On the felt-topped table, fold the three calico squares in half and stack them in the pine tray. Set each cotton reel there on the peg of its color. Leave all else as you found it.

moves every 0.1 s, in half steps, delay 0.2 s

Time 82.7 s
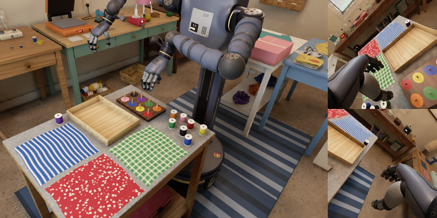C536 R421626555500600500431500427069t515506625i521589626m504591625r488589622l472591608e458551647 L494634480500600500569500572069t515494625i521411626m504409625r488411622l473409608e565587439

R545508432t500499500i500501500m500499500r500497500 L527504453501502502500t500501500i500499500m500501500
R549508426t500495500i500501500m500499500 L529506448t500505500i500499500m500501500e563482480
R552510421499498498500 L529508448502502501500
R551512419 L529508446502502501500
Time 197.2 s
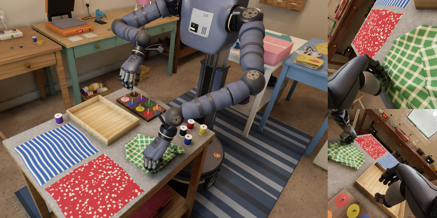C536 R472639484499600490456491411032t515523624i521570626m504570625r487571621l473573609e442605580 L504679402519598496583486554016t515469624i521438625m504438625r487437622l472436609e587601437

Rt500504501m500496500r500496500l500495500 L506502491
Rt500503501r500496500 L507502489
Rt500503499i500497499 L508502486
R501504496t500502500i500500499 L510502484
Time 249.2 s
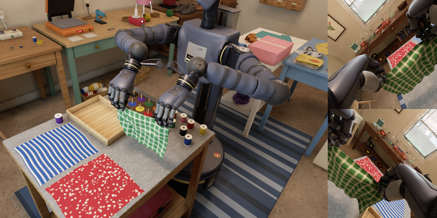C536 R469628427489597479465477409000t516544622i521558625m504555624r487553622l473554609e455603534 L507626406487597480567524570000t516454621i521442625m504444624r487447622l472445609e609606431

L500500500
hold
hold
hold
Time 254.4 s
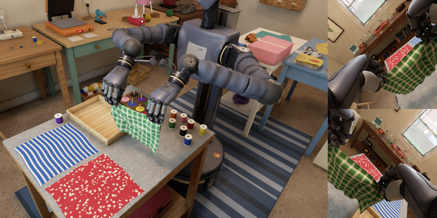C536 R462627432489597479463477410000t516544622i521558625m504555624r487553622l473554609e450604540 L499626410487597480568524569000t516454621i521442625m504444624r487447622l472445609e601606430

R452500533500502500500e478490534 L451500528500502500500
R452500533500502500500 L451502528500504500500
R454498533500504500500 L451502528
R454500531 L451500526498502499500
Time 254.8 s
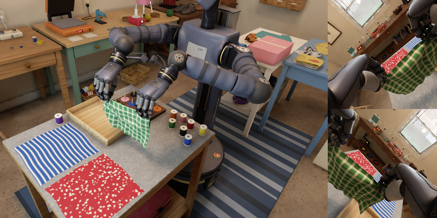C536 R452627439488597479461476411000t516544622i521558625m504555624r487553622l473554609e445604547 L489625416486597481570523568000t516454621i521442625m504444624r487447622l472445609e590605430

R452502531500504500500 L451502526500504500500
R452502531 L451502528e456484511
R452502533501504498500 L449504528500504500500
R451502536 L448502530
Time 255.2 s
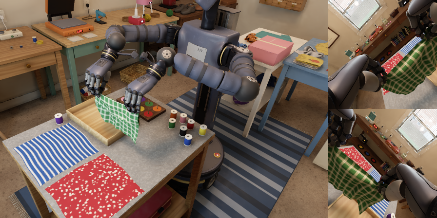C536 R440627446487597480459476412000t516544622i521558625m504555624r487553622l473554609e440605556 L477625423486597481572523566000t516454621i521442625m504444624r487447622l472445609e577604433

R448504538500504500500 L446504533500504500500
R446506537502504501500 L446504533
R448506538e488492536 L446504533500504500500
R449504536502504499500 L446506531
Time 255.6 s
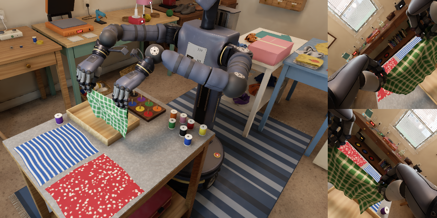C536 R431627453487597480457476413000t516544622i521558625m504555624r487553622l473554609e438606562 L467625428486597482573523564000t516454621i521442625m504444624r487447622l472445609e569603435

R451504536 L448508530502504501500
R452508533501504498500 L449508528502504499500
R455510529502504499500 L452508524
R458512524 L457510521502502501500
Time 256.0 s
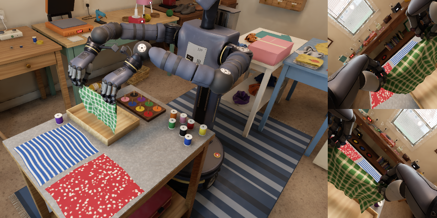C536 R420628461488597482455478414000t516544622i521558625m504555624r487553622l473554609e436606570 L455626435486597483575522562000t516454621i521442625m504444624r487447622l472445609e558603440

R466516518502502499500 L464516517502504499500
R470522513502504499500 L470522511502504499500
R477534508505504497500 L476536506505502497500e477502517
R482544505505502497500 L481546503
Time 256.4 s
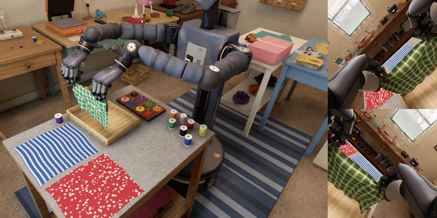C536 R411631467489598483452480415000t516544622i521558625m504555624r487553622l473554609e435609574 L445629440487598485577519561000t516454621i521442625m504444624r487447622l472445609e547604447

R491546504 L489544501502500499500
R497540503e498506506 L498538501
R501532502 L501530502
R503526503 L503528503
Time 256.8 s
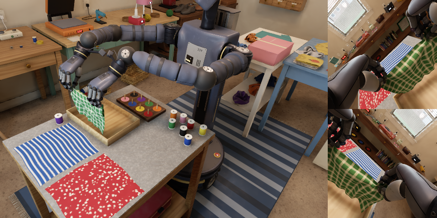C536 R407638468490599486451483415000t516544622i521558625m504555624r487553622l473554609e435612574 L441637441489599487578517561000t516454621i521442625m504444624r487447622l472445609e545607448

R504522501 L503522503
R502516501 L504516501
R502510501 L502510501
hold
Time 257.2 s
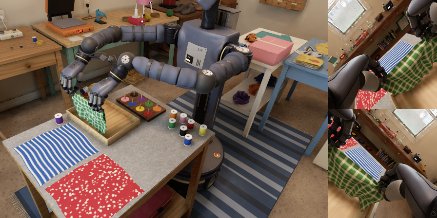C536 R408644468490598486451483415000t516544622i521558625m504555624r487553622l473554609e434613575 L441642442489599487578517561000t516454621i521442625m504444624r487447622l472445609e546610448

hold
hold
R500502500
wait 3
R501506502 L502506501
R503510505 L503510503498502501500
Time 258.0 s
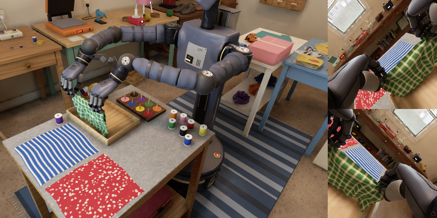C536 R408645468490598486451483415000t516544622i521558625m504555624r487553622l473554609e434614575 L442643442489599487578517561000t516454621i521442625m504444624r487447622l472445609e546610448

R504514507498500501500 L507516506
R506518508 L508518508497500503500
R509522513495500503500 L511522511495500505500
R512524516495500505500 L513524514493500504500
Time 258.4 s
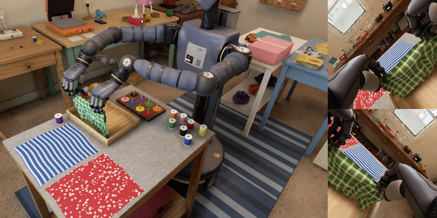C536 R409647469489598485451482415000t516544622i521558625m504555624r487553622l473554609e434615577 L442645443488598486578518560000t516454621i521442625m504444624r487447622l472445609e547611447

R512524518495500505500 L514524516493500504500
R514520518493500504500 L514522518495500505500
R515520521492500506500 L515524521495500505500
R515520521492500506500 L517522521492500506500
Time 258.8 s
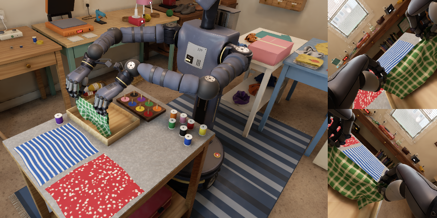C536 R411652473486597480451476416000t516544622i521558625m504555624r487553622l473554609e434619584 L445650446483597481577525559000t516454621i521442625m504444624r487447622l472445609e550615445

R517522521495500505500 L517520521492500506500
R517520521495500505500 L517520521495500505500e510504494
R515520521495500505500 L516522519495500505500e507504496
R513520520493500504500 L516522519493500504500e507504496
